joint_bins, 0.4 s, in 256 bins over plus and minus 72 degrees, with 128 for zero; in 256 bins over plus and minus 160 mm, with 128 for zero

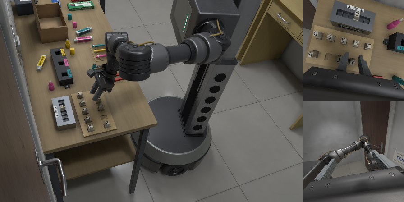R joints 89 20 -37 137 -51 -7 -58, 315 64 496, -4 100 -7, 100 4 6, 110. L joints 104 31 -119 122 -71 -25 13, 523 252 66, 40 10 -91, 25 -97 0, 29. Torso joints 654. Base. Camera 535 1114 1070, -20 -62 -76, -98 14 14

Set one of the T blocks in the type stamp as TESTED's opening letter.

128 128 128 128 128 128 128 255 126 126 127 133 126 124 136 68 128 128 128 128
